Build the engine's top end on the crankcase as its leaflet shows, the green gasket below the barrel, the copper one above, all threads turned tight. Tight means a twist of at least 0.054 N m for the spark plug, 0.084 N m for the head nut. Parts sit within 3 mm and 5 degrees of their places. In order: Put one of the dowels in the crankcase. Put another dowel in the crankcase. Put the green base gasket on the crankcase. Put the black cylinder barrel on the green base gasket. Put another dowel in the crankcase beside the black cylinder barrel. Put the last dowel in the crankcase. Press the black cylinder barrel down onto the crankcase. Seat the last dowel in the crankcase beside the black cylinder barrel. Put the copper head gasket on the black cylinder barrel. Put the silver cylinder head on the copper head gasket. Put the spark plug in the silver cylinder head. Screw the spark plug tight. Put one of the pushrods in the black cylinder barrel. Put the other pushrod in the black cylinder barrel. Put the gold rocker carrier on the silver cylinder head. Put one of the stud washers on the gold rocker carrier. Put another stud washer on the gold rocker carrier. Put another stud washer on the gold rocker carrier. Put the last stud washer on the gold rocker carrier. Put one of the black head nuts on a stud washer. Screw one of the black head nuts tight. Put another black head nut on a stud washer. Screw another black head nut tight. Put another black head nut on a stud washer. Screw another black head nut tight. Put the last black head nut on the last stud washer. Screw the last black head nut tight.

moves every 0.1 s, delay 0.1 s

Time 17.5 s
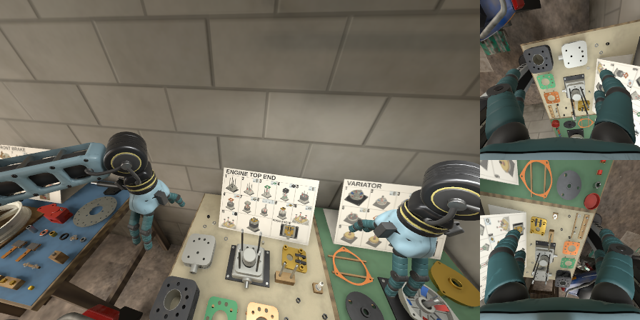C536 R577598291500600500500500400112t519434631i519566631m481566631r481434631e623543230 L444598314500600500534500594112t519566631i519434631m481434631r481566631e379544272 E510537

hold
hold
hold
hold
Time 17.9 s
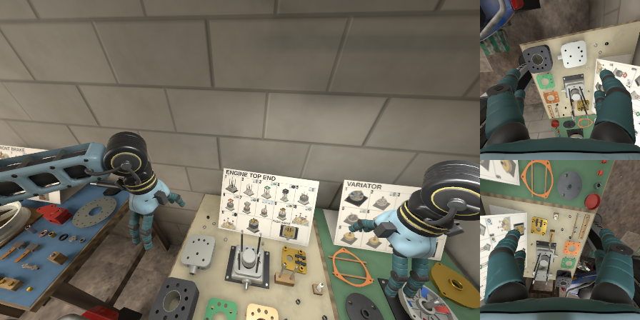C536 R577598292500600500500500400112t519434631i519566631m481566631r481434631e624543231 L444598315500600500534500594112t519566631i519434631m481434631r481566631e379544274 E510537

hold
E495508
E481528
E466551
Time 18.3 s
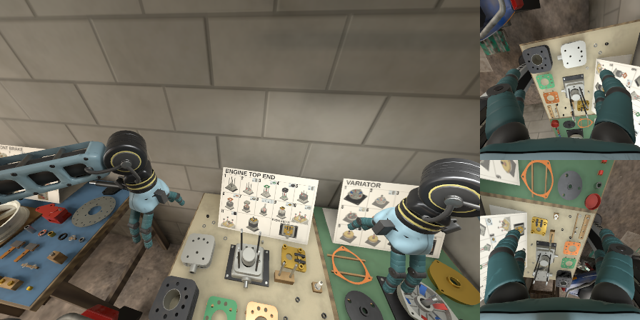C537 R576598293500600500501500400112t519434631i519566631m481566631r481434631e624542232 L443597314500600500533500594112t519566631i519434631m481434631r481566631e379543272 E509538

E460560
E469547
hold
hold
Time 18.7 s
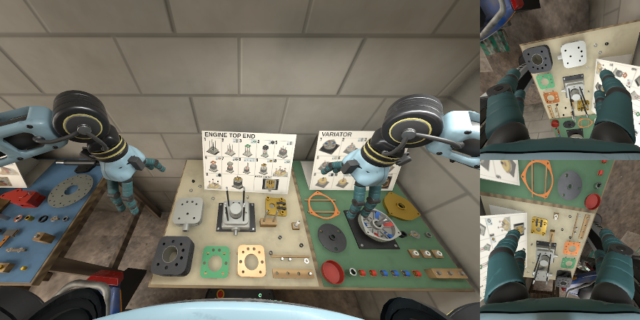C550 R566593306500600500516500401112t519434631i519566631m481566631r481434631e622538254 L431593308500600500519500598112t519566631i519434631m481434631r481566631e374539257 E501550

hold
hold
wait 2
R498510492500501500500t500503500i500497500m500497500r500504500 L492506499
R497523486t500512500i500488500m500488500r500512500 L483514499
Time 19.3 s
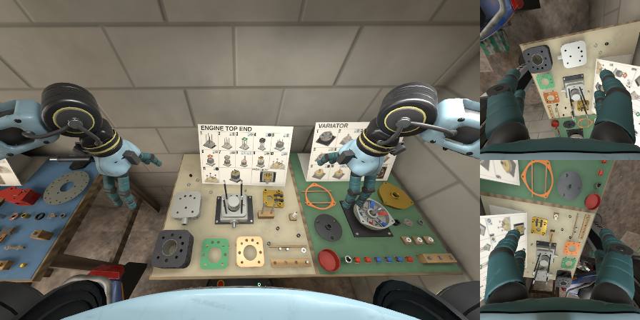C551 R565593308500600500517500402112t519434631i519566631m481566631r481434631e622538256 L430593307500600500517500599112t519566631i519434631m481434631r481566631e374539256 E500552

R495540477500503500500t500512500r500512500e505522493 L472522498
R493552472500504500500t500511500i500489500m500489500r500511500e505526493 L467526497
R491564474500505500500t500511500i500489500m500489500r500511500e503525499 L469524497
R490571478500505500500t500511500i500489500m500489500r500511500e499520508 L475520498
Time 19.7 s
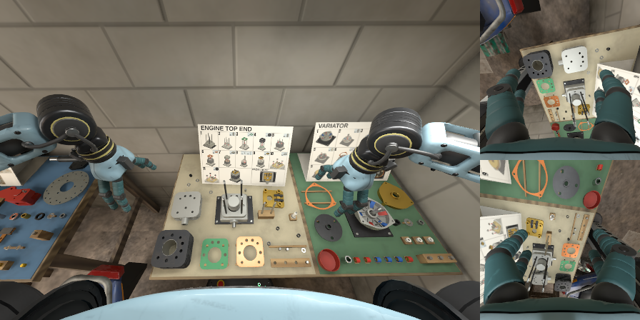C551 R563604302500600500515500401092t519446631i519555631m481555631r481446631e623544254 L423599307501600500517500599112t519566631i519434631m481434631r481566631e372545250 E500552

R489574478500505500500t500511500i500489500m500489500r500511500e497520513 L484513499e497510491
R489574474501505500500t500511500i500490500m500490500r500511500e496522513 Le499504497
R490572467501505500500t500511500i500489500m500489500r500511500e496526510
R491569459501504500500t500511500i500489500m500489500r500511500e496529507
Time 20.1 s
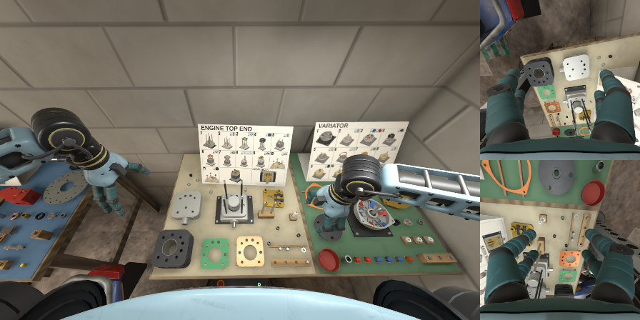C551 R560628295501600499509499400068t519459631i519543632m481543632r481457631e623550258 L416604307500600500517500599112t519566631i519434631m481434631r481566631e371549246 E500552

R491563451501504501500t500512500i500489500m500489500r500511500e497530501
R492558446501504501500t500512500i500488500m500488500r500512500
R493553448t500512500i500488500m500488500r500512500e496529498
R495548455500503500500t500506499i500488499m500488499r500512499
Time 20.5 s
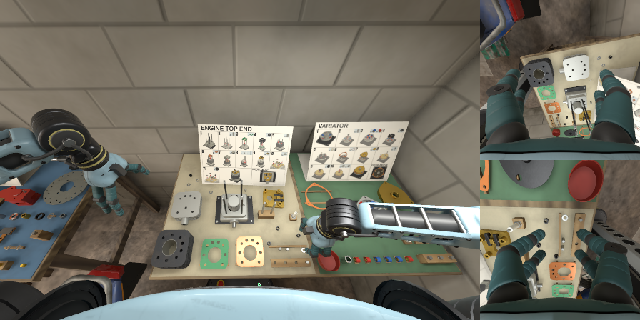C551 R557650281501600500504500400042t519473632i519531632m481531632r481470632e621560260 L416604307500600500517500599112t519566631i519434631m481434631r481566631e371549245 E500552

R497541470t500505499i500494499m500494499r500506499
R499533484t500502499i500498499m500498499r500502499
R499521494t500508498i500490497m500490497r500510497
R500511497t500501500i500497500m500497500r500502500
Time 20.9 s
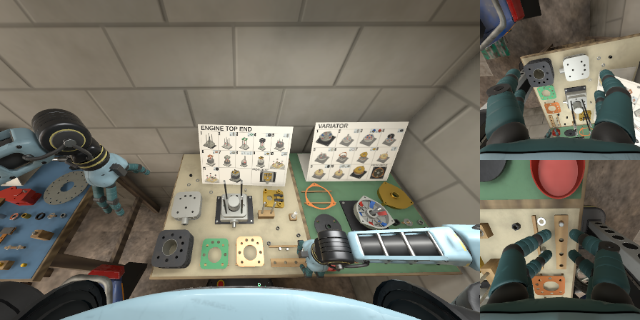C551 R556665270501600500501500400025t519481631i519521631m481521631r481479631e619568261 L416604307500600500517500599112t519566631i519434631m481434631r481566631e371549246 E500552

Rt500508498i500486496m500486496r500514496
Rt500498501i500502501m500502501r500498501
Rt500497501
hold
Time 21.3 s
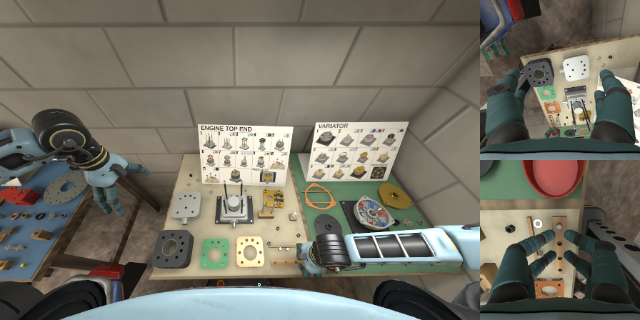C551 R556668269501600500501500400010t519486629i519513629m481513629r481488629e618570262 L416604307500600500517500599112t519566631i519434631m481434631r481566631e371549246 E500552

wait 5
R501500500
hold
hold
hold
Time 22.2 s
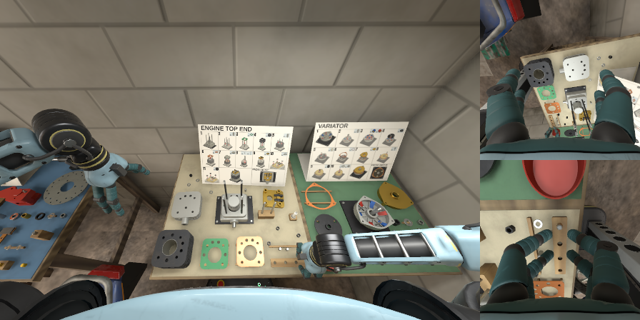C551 R556668269501600500501500400021t519481631i519518631m481518631r481482631e618570262 L416604307500600500517500599112t519566631i519434631m481434631r481566631e371549246 E500552

R500506499
R501513499
R501517499500499501500
R501517499
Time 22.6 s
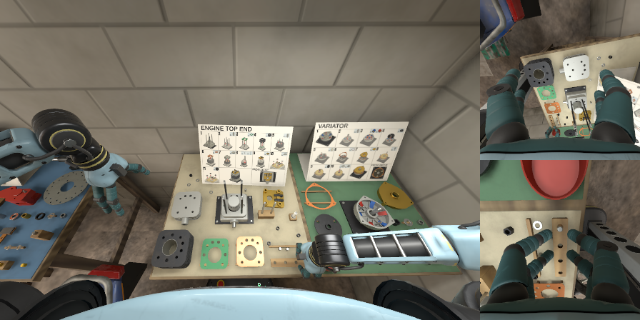C551 R556670269501600500501500400021t519481631i519519631m481519631r481482631e618570262 L416604307500600500517500599112t519566631i519434631m481434631r481566631e371549246 E500552

R500512499
hold
hold
Rt500504500i500496500m500496500r500504500
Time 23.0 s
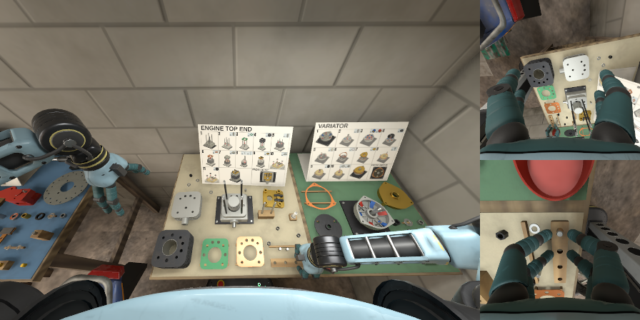C551 R556674269500600500502500400021t519481631i519519631m481519631r481482631e616573263 L416604307500600500517500599112t519566631i519434631m481434631r481566631e371549246 E500552

R501500500
Rt500505500
Rt500505500i500496500m500496500r500504500
Rt500504500i500496500m500496500r500504500
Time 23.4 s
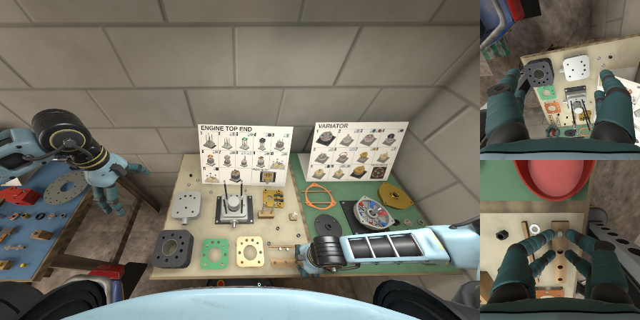C551 R556674269500600500502500400013t519486631i519515631m481515631r481485631e616573263 L416604307500600500517500599112t519566631i519434631m481434631r481566631e371549246 E500552

Rt500505500
Rt500505500i500496500m500496500r500504500
Rt500499500i500501500m500496500r500504500
Rt500499500
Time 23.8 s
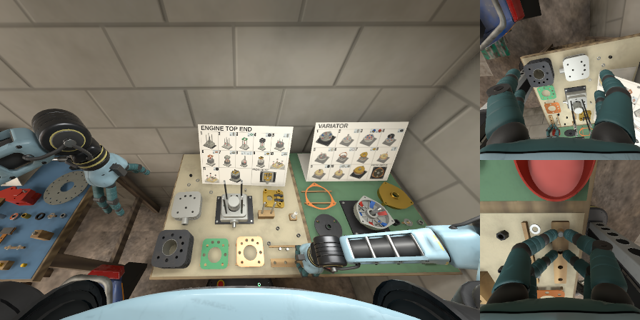C551 R556674269500600500502500400007t519490631i519513631m481511631r481489631e617572263 L416604307500600500517500599112t519566631i519434631m481434631r481566631e371549246 E500552

Rm500496501r500504501
Rm500496501r500504501
Rm500496500r500504500
Rt500504499i500495499m500496498r500504498
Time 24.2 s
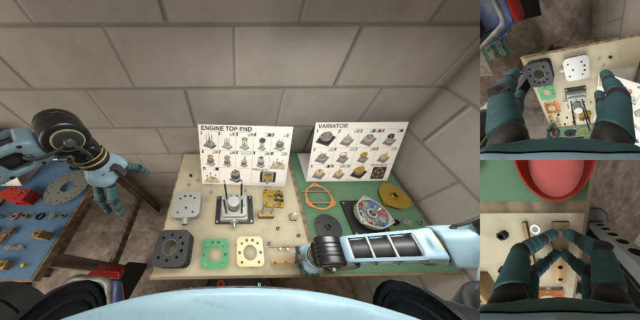C551 R556674269500600500502500400009t519488631i519514631m481507632r481493632e616572263 L416604307500600500517500599112t519566631i519434631m481434631r481566631e371549246 E500552

Rt500508497i500489496m500491495r500509495
Rt500508497i500489496m500491495r500509495
hold
hold
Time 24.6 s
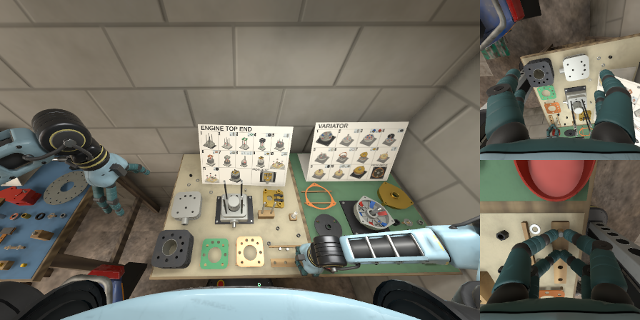C551 R556674269500600500502500400006t519491631i519512631m481506631r481494631e616573263 L416604307500600500517500599112t519566631i519434631m481434631r481566631e371549246 E500552

R500489499i500490496
R500476499
R496461501500500499500
R492452505
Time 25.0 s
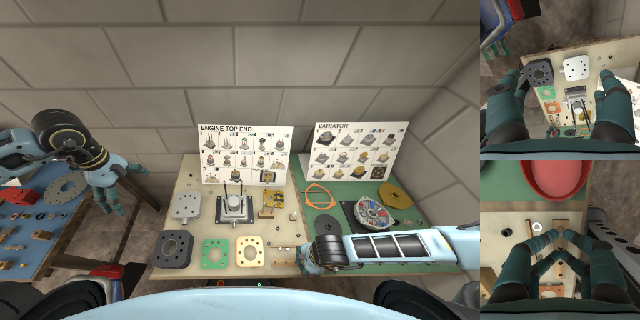C551 R556670269500600500502500400006t519491631i519512631m481506631r481494631e618571262 L416604307500600500517500599112t519566631i519434631m481434631r481566631e371549246 E500552

R488448521500500498500e502484506
R485449536e497484518
R482447546500500498500e492484527
R479444547500500497500e488483533
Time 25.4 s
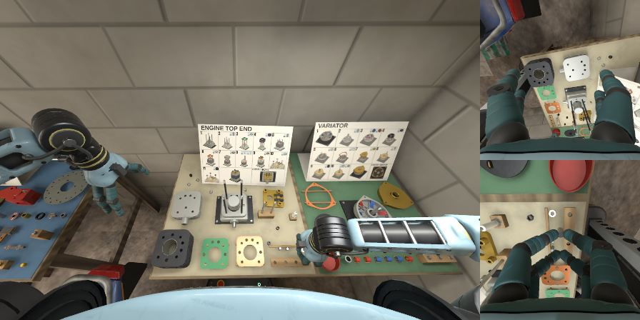C551 R553653277502600500502500400005t519491631i519512631m481506631r481494631e619565263 L416604307500600500517500599112t519566631i519434631m481434631r481566631e371549246 E500552

R477439541500500497500
R473436532500500497500
R465437518500500496500
R455443504500500496500
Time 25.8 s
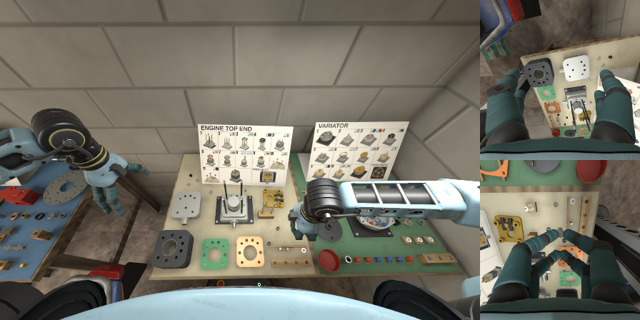C551 R545633290505600500501500400005t519491631i519512631m481506631r481494631e615560272 L416604307500600500517500599112t519566631i519434631m481434631r481566631e371549245 E500552

R446458487500500496500e449491556
R439473478500500496500e437495558
R435486490500500496500
R433493509500500497500
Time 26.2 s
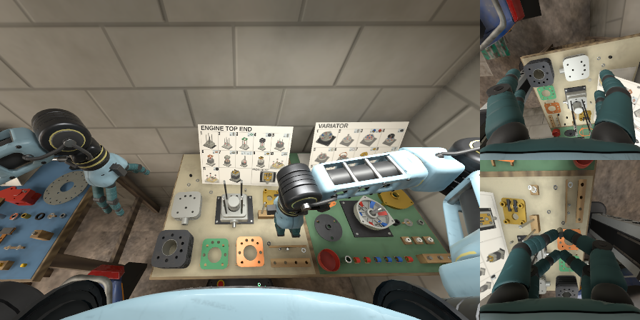C551 R528620287511599501501500400005t519491631i519512631m481506631r481494631e600556290 L416604307500600500517500599112t519566631i519434631m481434631r481566631e371549246 E500552

R431497525499500497500
R431498532500500497500
R431499534500500498500
R431499534501500498500
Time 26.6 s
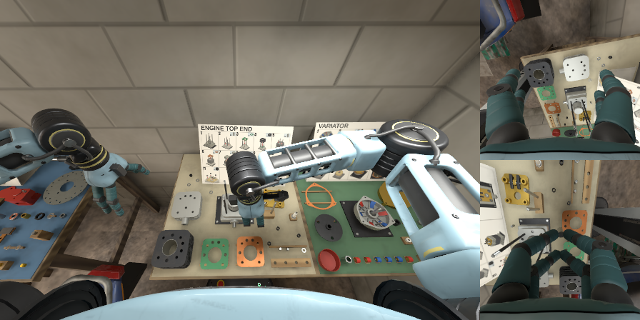C551 R506619295516599500501499400005t519491631i519512631m481506631r481494631e576557303 L416604307500600500517500599112t519566631i519434631m481434631r481566631e371549245 E500552

R430499534501500498500
R431500535501500498500
R432503535501500498500
R436509535501500498500
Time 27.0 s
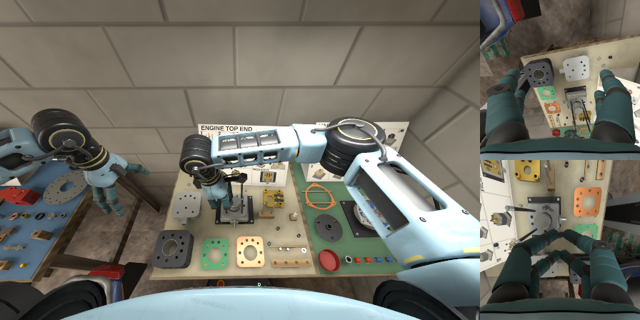C551 R483619307520598499501499400005t519491631i519512631m481506631r481494631e551557305 L416604307500600500517500599112t519566631i519434631m481434631r481566631e371549245 E500552

R452527531
R472546525502499499500
R497560517
R516566509
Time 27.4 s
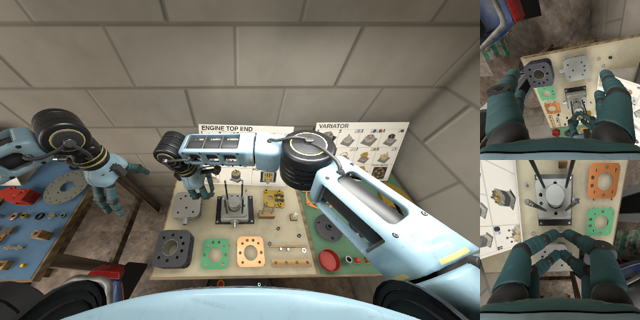C551 R469629317523597498501498400005t519491631i519512631m481506631r481494631e530561299 L417604307500600500517500599112t519566631i519434631m481434631r481566631e372549245 E500552

R525565504
R524560500
R516549499501500501500
R509537498
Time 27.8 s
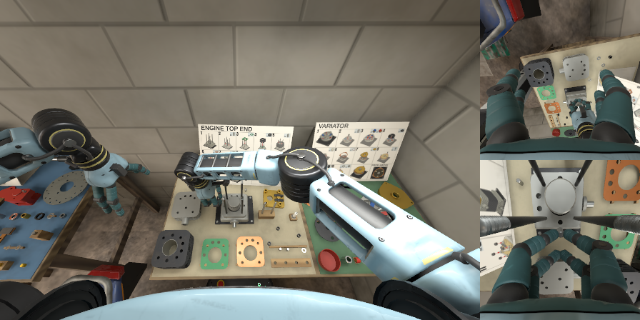C551 R474650319523597500502499400005t519491631i519512631m481506631r481494631e531570297 L416604307500600500517500599112t519566631i519434631m481434631r481566631e371549245 E500552

R504522498
hold
hold
hold
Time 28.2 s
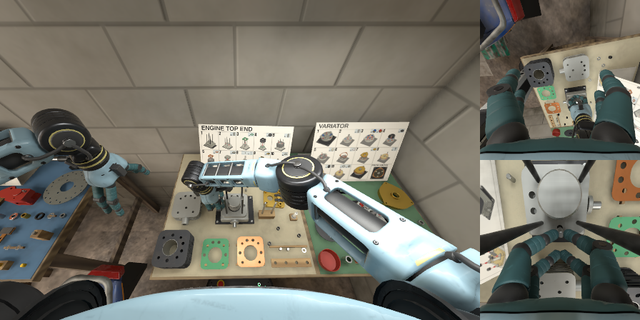C551 R476657319522597500502500400005t519491631i519512631m481506631r481494631e531575295 L417604307500600500517500599112t519566631i519434631m481434631r481566631e371549245 E500552

hold
hold
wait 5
R502499499499500503500
R503500499499500505500
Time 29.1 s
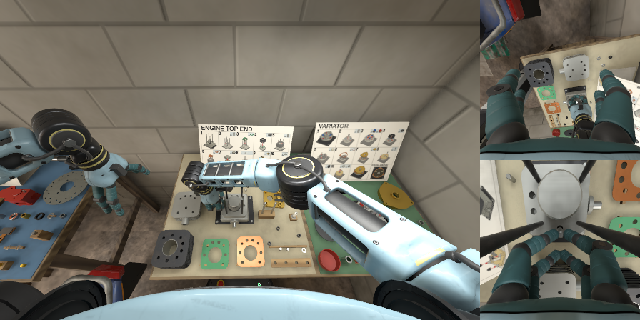C551 R476657319522597500502500400005t519491631i519512631m481506631r481494631e531575295 L416604307500600500517500599112t519566631i519434631m481434631r481566631e371549245 E500552

R503502499
R503505499
R502506499499500501500
R502506499
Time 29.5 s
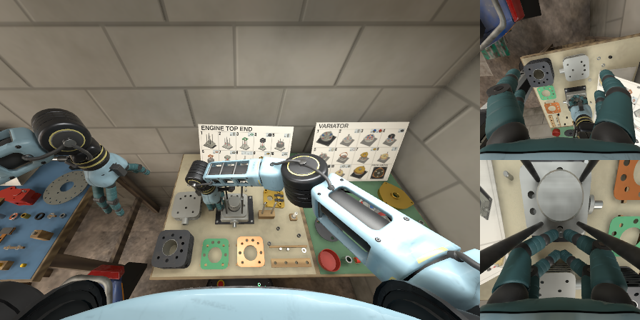C551 R476658319518598499502499400005t519491631i519512631m481506631r481494631e534575296 L416604307500600500517500599112t519566631i519434631m481434631r481566631e371549245 E500552

R503505499
R504505500
hold
hold
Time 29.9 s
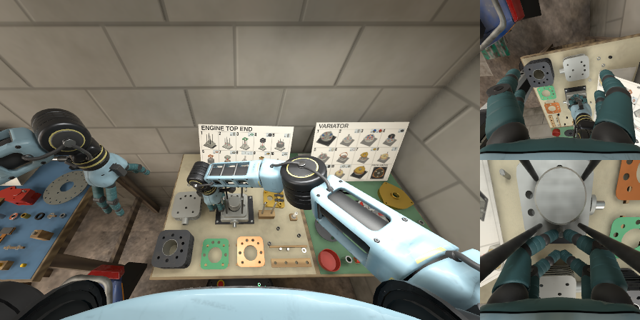C551 R477660319518598499502498400005t519491631i519512631m481506631r481494631e534576296 L416604307500600500517500599112t519566631i519434631m481434631r481566631e371549245 E500552

Rt500504499m500493497r500507497
Rt500502499i500493497m500496498r500504498
Rt500502500i500494498
hold
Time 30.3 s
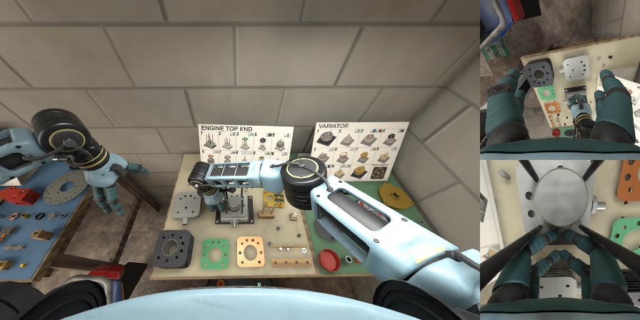C551 R477661319518598499502498400006t519490631i519512631m481506631r481494631e534577296 L416604307500600500517500599112t519566631i519434631m481434631r481566631e371549245 E500552

Rt500502499i500497499m500498499r500502499
Rt500501499i500501500m500499500r500501500
Rt500498499i500503500m500502500r500498500
Rt500496500i500504500m500504500r500496500
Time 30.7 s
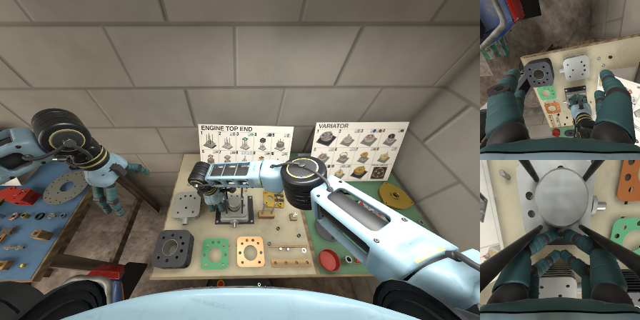C551 R477661319518598499502498400007t519490631i519513631m481507631r481494631e534577296 L416604307500600500517500599112t519566631i519434631m481434631r481566631e371549245 E500552

Rt500494500i500505500m500508500r500492500
Rt500496500i500502500r500492500
Rt500497500m500506500
hold
